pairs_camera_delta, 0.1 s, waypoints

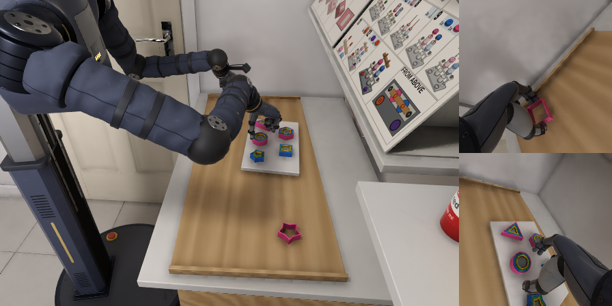R 109 -71 1033, 1 77 64, 85 -34 40, 65, tips 14 6 125, 24 85 126, 6 86 126, -10 42 58, -22 41 53. L 5 -229 1287, 0 79 61, -31 58 -75, 45, tips 15 -15 125, 24 -75 126, 6 -75 126, -10 -40 66, -21 -39 59. Base. Camera 660, 0 -79 -62

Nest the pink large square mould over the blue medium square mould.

R: position x=+5 y=+26 z=-38 rotation rx=+0.0 ry=+4.4 rz=+4.1 grip=+1 thumb thumb_x=+0 thumb_y=+1 thumb_z=+0 index index_x=+0 index_y=+2 index_z=+0 middle middle_x=+0 middle_y=+2 middle_z=+0 ring ring_x=+0 ring_y=-1 ring_z=+4 little little_x=+0 little_y=-1 little_z=+4 | L: position x=+7 y=-13 z=-28 rotation rx=+0.1 ry=+0.2 rz=+0.6 grip=-15 thumb thumb_x=+0 thumb_y=-13 thumb_z=-2 index index_x=-1 index_y=+4 index_z=-1 middle middle_x=+0 middle_y=+6 middle_z=-2 ring ring_x=+0 ring_y=+0 ring_z=-3 little little_x=+1 little_y=+0 little_z=-3 | base forward=+0 left=+0 turn_left=+0.1
